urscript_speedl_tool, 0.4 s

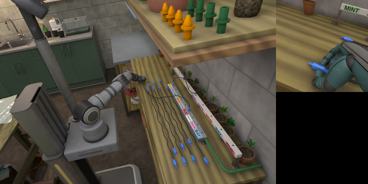R -73 814 1236, -5 84 54, 100 0 9, 4, tips 15 26 91, 15 49 92, 6 37 62. Base. Camera 814, -8 60 80, 99 13 0

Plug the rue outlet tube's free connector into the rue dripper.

speedl(in_tool([0.027, 0.003, -0.048, -0.02, -0.03, -0.04]), a=5)
rq_move(255)
set_thumb([0.005, 0.049, -0.025])
set_index([0.009, -0.040, -0.027])
set_middle([0.000, 0.000, -0.012])
set_base([0.000, 0.000, 0.000])
